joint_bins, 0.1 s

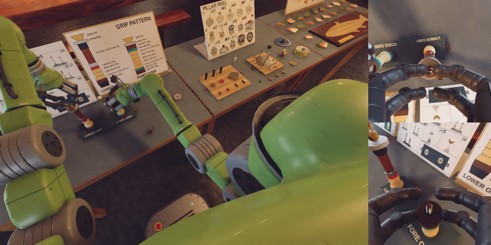R joints -6 -10 69 50 63 -76 65, 654 15 925, 56 66 -50, 76 -64 0, 16, tips 18 -17 128, 18 15 127, -18 23 130, -18 -24 130. L joints -5 43 61 10 62 -151 -32, 644 153 1000, 0 0 -100, 16 99 0, 7, tips 19 12 131, 18 -11 130, -18 -12 131, -18 12 131. Torso joints 622. Base. Camera 94 -35 1455, 46 -27 -85, -51 -86 0

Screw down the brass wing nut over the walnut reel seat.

128 128 128 129 128 127 128 77 128 123 131 128 135 131 128 135 131 128 121 131 128 127 130 126 125 132 167 15 128 128 128 128 128 128 128 128 128 128 128 128 128 128 128 128
